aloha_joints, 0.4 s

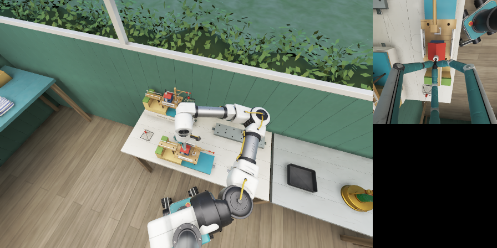R joints 93 47 -81 122 -90 97 141, 402 -117 258, 11 0 -99, -40 91 -5, 7, tips 0 -10 199, 9 6 199, -9 5 199. Torso joints 395. Base. Camera 55 -29 1104, 48 -16 -86, -31 -95 0
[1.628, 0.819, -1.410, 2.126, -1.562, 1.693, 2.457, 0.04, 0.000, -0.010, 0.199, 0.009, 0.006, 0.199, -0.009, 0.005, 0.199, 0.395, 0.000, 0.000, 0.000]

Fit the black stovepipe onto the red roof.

[1.594, 0.832, -1.416, 2.085, -1.543, 1.675, 2.408, 0.00, 0.000, -0.005, 0.198, 0.000, 0.002, 0.195, 0.001, 0.000, 0.195, 0.395, 0.000, 0.000, 0.000]
